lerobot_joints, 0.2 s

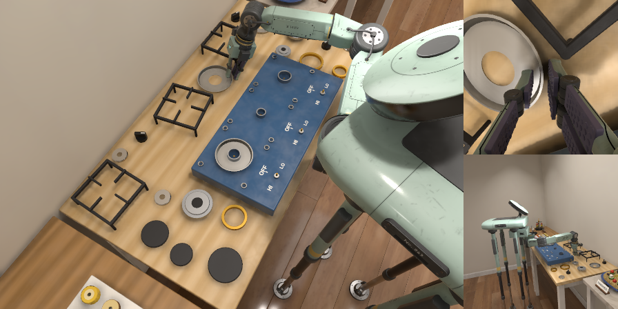R joints 66 105 -88 100 -67 75 58, 746 -68 22, 12 25 -96, -41 -87 -28, 17. Torso joints 603. Base. Camera 59 518 983, 38 -32 -87, -65 -76 0
{"j1.pos": 65.9, "j2.pos": 105.1, "j3.pos": -88.4, "j4.pos": 100.0, "j5.pos": -66.6, "j6.pos": 75.1, "j7.pos": 58.0, "grip.pos": 14, "t1.pos": 603.0, "forward.pos": 0.0, "left.pos": 0.0, "turn_left.pos": 0.0}

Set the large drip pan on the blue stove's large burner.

{"j1.pos": 66.0, "j2.pos": 105.1, "j3.pos": -88.4, "j4.pos": 100.0, "j5.pos": -66.6, "j6.pos": 75.1, "j7.pos": 58.0, "grip.pos": 0, "t1.pos": 603.0, "forward.pos": -0.1, "left.pos": -0.1, "turn_left.pos": 0.0}
